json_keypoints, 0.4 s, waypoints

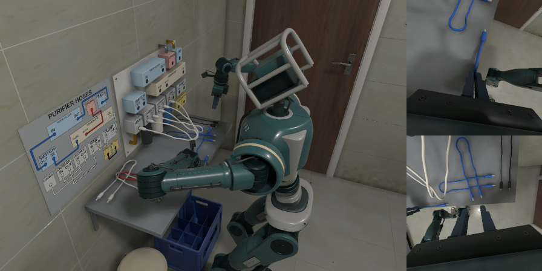R 364 -309 1055, 16 1 -99, 14 -99 1, 28. L 336 -11 874, 7 -60 -80, -99 -10 -2, 5. Base. Camera -62 955 1763, 30 -78 -56, -93 -37 1
{"right": {"points": [344.4, -310.2, 1173.5, 360.5, -285.2, 1054.8, 367.0, -332.5, 1055.4]}, "left": {"points": [327.0, 61.1, 969.7, 323.5, -12.4, 874.1, 348.3, -9.8, 874.5]}, "base": [0.0, 0.0, 0.000]}

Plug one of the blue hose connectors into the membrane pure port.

{"right": {"points": [362.9, -256.9, 1236.7, 362.3, -235.2, 1116.3, 351.4, -281.6, 1117.4]}, "left": {"points": [362.9, 115.1, 1049.5, 363.9, 41.8, 954.0, 383.7, 44.5, 954.2]}, "base": [0.1, 0.0, 0.000]}
